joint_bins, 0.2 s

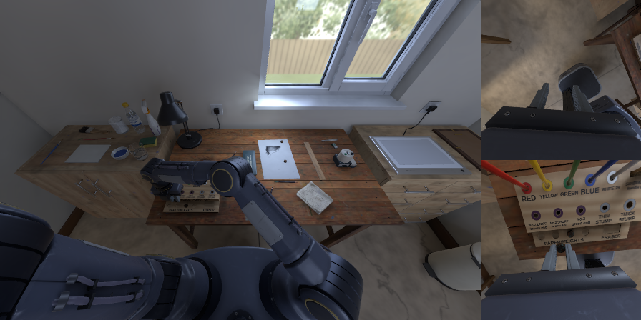R joints -47 86 22 46 -36 71 72, 384 302 100, 0 -1 -100, -2 -100 1, 17. L joints 85 -21 -10 120 -2 61 -45, 30 471 283, 0 0 -100, 76 -64 0, 47. Torso joints 520. Base. Head 0 50. Camera 48 3 779, 64 0 -77, 0 -100 0

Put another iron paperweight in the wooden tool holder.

125 137 128 118 127 127 125 0 128 128 128 128 128 128 128 109 128 128 128 128 128 128
